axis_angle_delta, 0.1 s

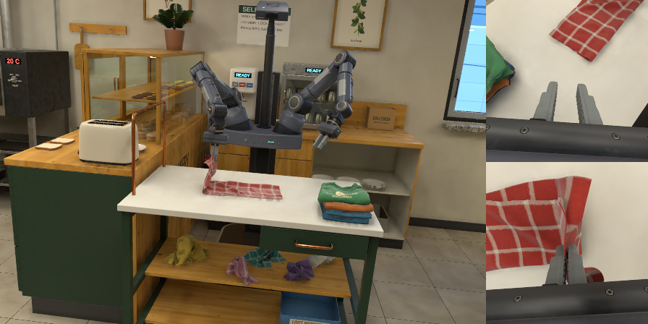R 595 -181 926, 8 -4 -100, 2 -100 4, 3. L 468 299 1000, 40 -50 -77, -78 -63 0, 25. Base. Camera 2503 169 1452, -96 -11 -27, -13 99 6

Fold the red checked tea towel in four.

right position: -0.1 2.1 1.3; rotation: -0.98 -0.03 0.18 1.6; gripper: 0.0
left position: 0.0 0.0 0.0; rotation: 0.75 0.11 -0.65 0.1
base: 0.0 0.0 0.0
